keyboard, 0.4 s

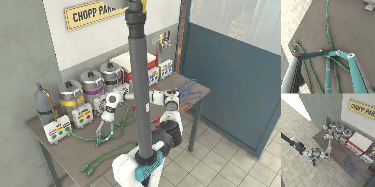R -248 1159 1017, -30 86 -42, 48 52 71, 17, tips 0 -22 198, 12 2 198, -8 5 199. Base. Camera 1973, 0 61 79, 100 -1 0

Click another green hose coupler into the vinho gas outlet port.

> r6 s2 x16
